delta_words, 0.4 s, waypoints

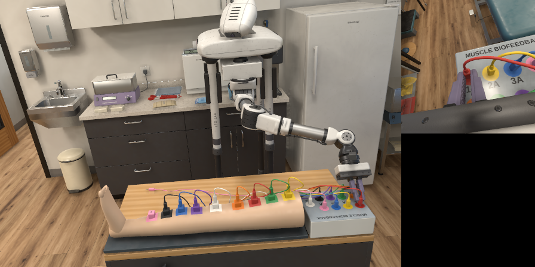R 499 747 966, 1 68 -73, -100 1 -1, 11. Base. Camera 1712, -4 42 91, 100 9 0

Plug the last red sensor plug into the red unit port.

R down 28 near 4 tipaway 2 close 11
